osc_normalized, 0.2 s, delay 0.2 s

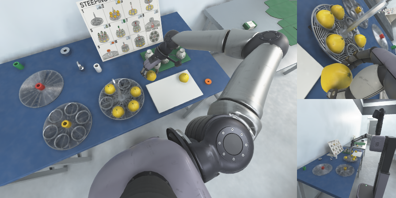R 441 -188 86, 0 -1 -100, 6 100 -1, 45, tips 13 10 105, 20 68 105, 5 67 105, -8 35 48. Base. Head -24 67. Camera 104 -26 643, 36 -16 -92, -41 -91 0

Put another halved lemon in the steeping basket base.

[0.056, 0.273, 0.020, -0.005, -0.008, -0.045, 0.24, 0.000, 0.000, 0.000, 0.000, 0.000, 0.000, 0.000, 0.000, 0.000, 0.000, 0.000, 0.000, 0.000, 0.000, 0.000, 0.000, 0.000]
